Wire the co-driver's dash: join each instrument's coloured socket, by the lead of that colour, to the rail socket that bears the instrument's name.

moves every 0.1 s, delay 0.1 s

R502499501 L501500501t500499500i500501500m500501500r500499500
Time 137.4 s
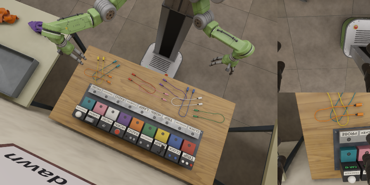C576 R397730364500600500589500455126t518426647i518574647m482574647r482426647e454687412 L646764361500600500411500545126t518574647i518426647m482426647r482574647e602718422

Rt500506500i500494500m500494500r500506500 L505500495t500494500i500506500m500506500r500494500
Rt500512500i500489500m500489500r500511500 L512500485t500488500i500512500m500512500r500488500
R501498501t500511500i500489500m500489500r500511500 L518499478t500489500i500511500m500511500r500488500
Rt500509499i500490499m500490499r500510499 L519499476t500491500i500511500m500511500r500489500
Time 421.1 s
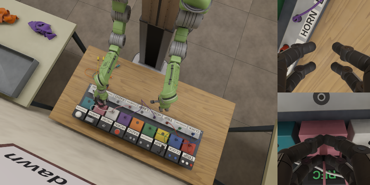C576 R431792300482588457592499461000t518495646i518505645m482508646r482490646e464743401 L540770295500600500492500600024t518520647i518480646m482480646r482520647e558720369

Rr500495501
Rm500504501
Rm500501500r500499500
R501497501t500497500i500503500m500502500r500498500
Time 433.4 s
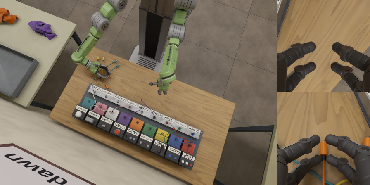C576 R438802360579552468462500407012t518485646i518513646m482514646r482486646e437728425 L539769323500600500492500600024t518520647i518480646m482480646r482520647e557718398

hold
Rt500499500
hold
hold
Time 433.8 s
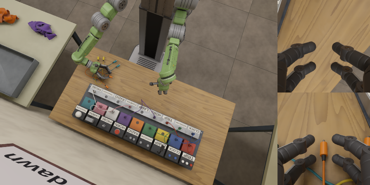C576 R439802360579552468462500407025t518479647i518521647m482521647r482479647e437728425 L539770323500600500492500600024t518520647i518480646m482480646r482520647e557718398

Rm500499500
Rt500501500i500499500r500501500
hold
R500494501e503501502
R500484501e506500505
R501478501
R501479501
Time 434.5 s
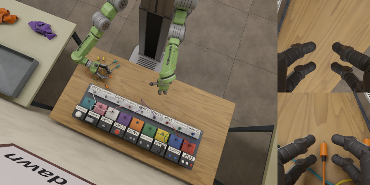C576 R438799360579553468462500407024t518480647i518520647m482520646r482480647e438729426 L539770323500600500492500600024t518520647i518480646m482480646r482520647e557718398

R501485501
hold
hold
hold
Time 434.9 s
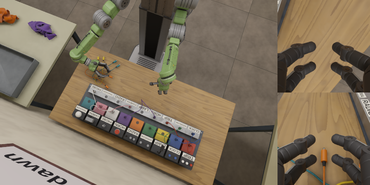C576 R438793360579553468462500407024t518480647i518520647m482520646r482480647e440727428 L539769323500600500492500600024t518520647i518480646m482480646r482520647e557718398

hold
R501502501500497499500
R501504500499495497500
R501506499498494496500
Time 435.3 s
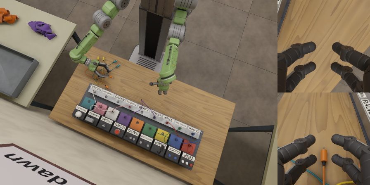C576 R438794360580552469463500407024t518480647i518520647m482520646r482480647e439727427 L539770323500600500492500600024t518520647i518480646m482480646r482520647e557718398

R500505499498495496500
R500503500e493503492
R500500501500499499500
hold
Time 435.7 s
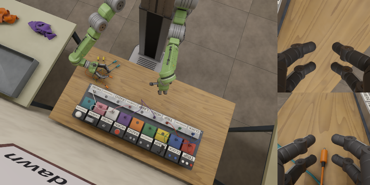C576 R438796359584547473470500405024t518480647i518520647m482520646r482480647e434726422 L539770323500600500492500600024t518520647i518480646m482480646r482520647e557718398

hold
R504507502501502502500t500503500i500497500m500497500r500503500
R506515502501505504500t500503499i500495499m500496499r500505499
R505517502501506505500t500511496i500484494m500485494r500516494
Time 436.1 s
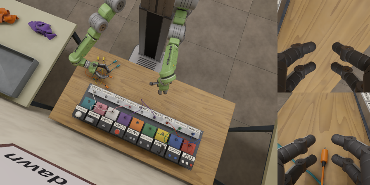C576 R439797360584548473469500405022t518481647i518519647m482520647r482480647e435727422 L539769323500600500492500600024t518520647i518480646m482480646r482520647e557718398

R503512501501506505500t500501499i500497499m500498499r500502499
R501506501501504503500t500506498i500491497m500491497r500509497
Rt500496502i500507503m500506503r500493503
Rt500497502
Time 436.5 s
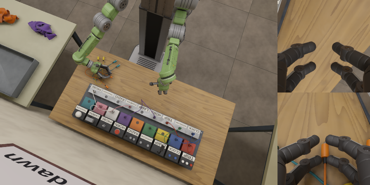C576 R440802360579553468462500407008t518487644i518510644m482512644r482489644e439731426 L539770323500600500492500600024t518520647i518480646m482480646r482520647e557718398

Rm500506503
Ri500503501m500502501r500498501
hold
R500499500500501500500
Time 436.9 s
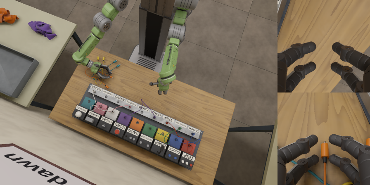C576 R440803360578553468462500408016t518484646i518516647m482516646r482484646e439731427 L539770323500600500492500600024t518520647i518480646m482480646r482520647e557718398

hold
hold
R501500501t500502500i500497500m500498500r500503500
Rt500505500i500495500m500495500r500505500
Ri500495500r500505500
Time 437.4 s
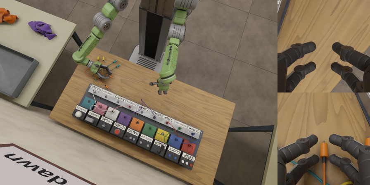C576 R440803360578553467461500408015t518484646i518516647m482516646r482485647e439731427 L539770323500600500492500600024t518520647i518480646m482480646r482520647e557718398

Rt500505500i500495500m500495500r500505500
Rt500505500i500495500m500495500r500505500
Ri500495500m500495500r500505500
Rt500505500i500495500m500495500r500505500
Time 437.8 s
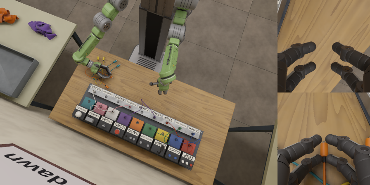C576 R440803360578553467461500408003t518491646i518510647m482510647r482491647e439731427 L539770323500600500492500600024t518520647i518480646m482480646r482520647e557718398

Rt500502500i500498499m500497499r500501499
Rt500506497i500490495m500489495r500511495
Rt500508496i500486493m500486493r500515493
Rt500502499i500496498m500497498r500505498
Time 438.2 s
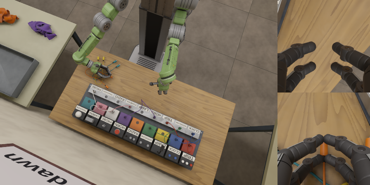C576 R440803360578553467461500408000t518494646i518507646m482507646r482493646e439731427 L539770323500600500492500600024t518520647i518480646m482480646r482520647e557718398

Rt500501499
hold
Rm500498499r500502499
R500498501
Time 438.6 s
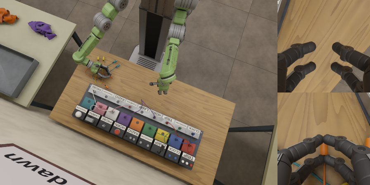C576 R440803360578553467461500408000t518493646i518506646m482506646r482495646e439731427 L539770323500600500492500600024t518520647i518480646m482480646r482520647e557718398

R500492501t500502499
R501484500500500501500m500499499r500501499
R502479500502500506500
R503478500505500511500e519497511
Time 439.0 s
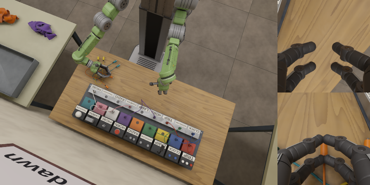C576 R439800360578553467461500408000t518493646i518506646m482506645r482495646e441730428 L539770323500600500492500600024t518520647i518480646m482480646r482520647e557718398

R504477500506500514500r500501499e522498511
R505477499507499516500
R504477499506499516500
R503479499505500513500r500502499
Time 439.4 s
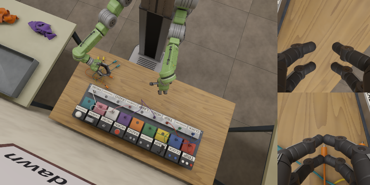C576 R440791360566570472461500408000t518493646i518506646m482507645r482494646e449729432 L539769323500600500492500600024t518520647i518480646m482480646r482520647e557718398

R502487499503500508500
R501495500
Rm500498499
Rr500503499
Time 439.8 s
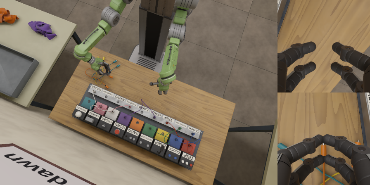C576 R441786359556579476461500408000t518493646i518506646m482507645r482494645e453727434 L539770323500600500492500600024t518520647i518480646m482480646r482520647e557718398

hold
hold
R500511502498500494500m500497499
R499523502496500488500
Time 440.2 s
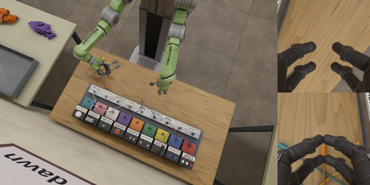C576 R441786359557579476461500408000t518493646i518506646m482507645r482494645e453727434 L539770323500600500492500600024t518520647i518480646m482480646r482520647e557718398

R497530503494500484500
R496529502492501484500
R497526503493501484500r500503499
R498521503494501487500
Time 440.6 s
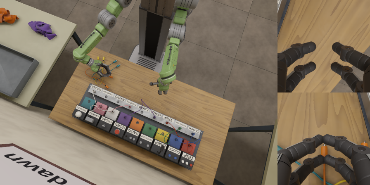C576 R440796359571564471462501408000t518493646i518506646m482507645r482494645e446730430 L539770323500600500492500600024t518520647i518480646m482480646r482520647e557718398

R499511502496500493500t500498500i500501499m500501500r500499500
Rt500492500i500508500m500508501r500491501
R501499501500500500500t500488500i500513501m500513501r500486501
Ri500512501m500511501r500488501
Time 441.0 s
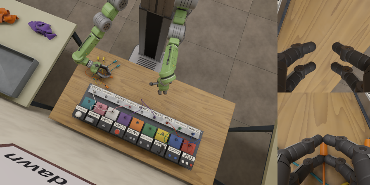C576 R440802360578552467461500408001t518490646i518508645m482509646r482492646e440731427 L539770323500600500492500600024t518520647i518480646m482480646r482520647e557718398

hold
R500499500
hold
hold
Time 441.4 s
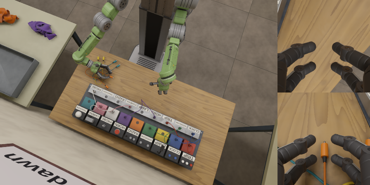C576 R440802360578553467461500408023t518481646i518519646m482520647r482480647e440731427 L539770323500600500492500600024t518520647i518480646m482480646r482520647e557718398

hold
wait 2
R501498501
R501489501
R501480501
